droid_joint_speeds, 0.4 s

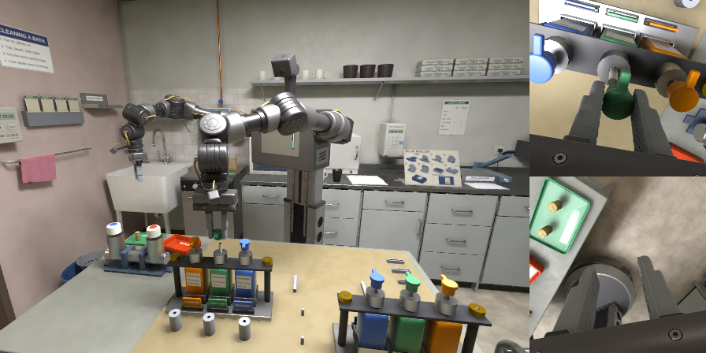R joints 113 44 -124 74 -78 21 131, 578 -470 252, 0 1 -100, -25 -97 -1, 38. L joints 104 1 -136 43 -67 43 -12, 692 197 227, 0 0 -100, 56 -83 0, 26. Torso joints 833. Base. Camera 1114 702 553, -75 -61 -25, -63 78 0

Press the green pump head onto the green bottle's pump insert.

[0.00, 0.00, 0.00, -0.01, 0.00, 0.00, -0.01, 0.66, -0.04, 0.02, 0.01, 0.01, 0.02, -0.07, 0.02, 1.00, 0.000, 0.000, 0.000, 0.000]
